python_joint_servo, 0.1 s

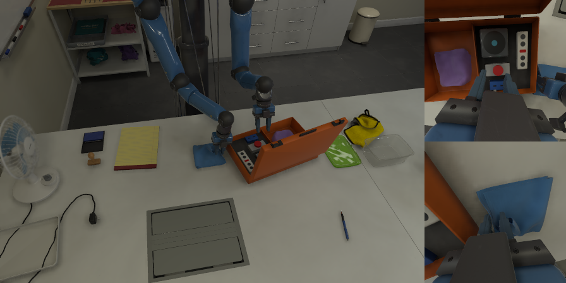R joints -36 23 66 -6 -94 33, 483 44 35, 0 -13 -99, 4 -99 13, 21. L joints 6 2 118 2 -103 -6, 491 255 171, 30 0 -95, 0 -100 0, 40. Torso joints 701. Base. Camera 1445 -150 1182, -67 11 -74, 17 99 0
right.servo_j([-0.620, 0.406, 1.157, -0.104, -1.636, 0.581])
right.gripper.move(0.021)
left.servo_j([0.112, 0.043, 2.061, 0.032, -1.795, -0.097])
left.gripper.move(0.040)
torso.move(0.701)
base.move(0.000, 0.000, 0.000)

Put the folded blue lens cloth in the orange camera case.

right.servo_j([-0.599, 0.393, 1.233, -0.074, -1.679, 0.557])
